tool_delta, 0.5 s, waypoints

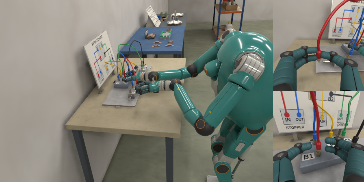R -143 670 1473, -88 13 46, 45 -8 89, 30, tips 0 -24 129, 12 23 130, -12 23 130. L -51 615 1180, -95 15 29, 29 0 96, 6, tips 0 13 129, 12 -10 130, -12 -10 131. Base. Camera 1604, -4 48 88, 100 8 0

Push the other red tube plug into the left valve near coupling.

R498500481500500500498t500501500i500500501m500499500 L499500500500500500494t500484489i500513492m500515491 B500500500
